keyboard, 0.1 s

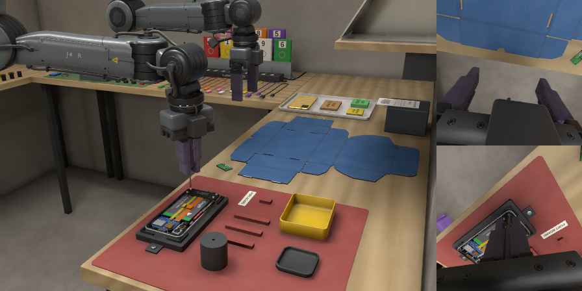R -66 350 762, 0 100 0, 82 0 58, 12. L 66 286 1101, 0 100 0, -45 0 -89, 94. Base. Camera 426, -1 37 93, 100 2 0

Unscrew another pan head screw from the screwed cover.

R> e12 x12
